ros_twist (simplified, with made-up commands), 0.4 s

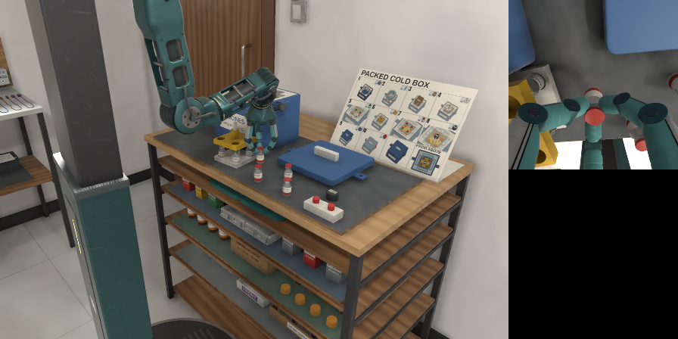R 411 87 938, 0 0 -100, -44 -90 0, 14, tips 0 -14 152, 14 8 152, -15 8 152. Base. Camera -265 -881 1438, 50 75 -44, 83 -56 0

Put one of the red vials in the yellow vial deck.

twist: {linear: {x: -0.062, y: 0.065, z: 0.162}, angular: {x: -0.01, y: 0.01, z: 0.61}}
gripper: {position: 0.000}
thumb: {thumb_x: 0.000, thumb_y: 0.000, thumb_z: 0.000}
index: {index_x: 0.000, index_y: 0.000, index_z: 0.000}
middle: {middle_x: 0.000, middle_y: 0.000, middle_z: 0.000}
cmd_vel: {linear: {x: 0.000, y: 0.000}, angular: {z: 0.000}}
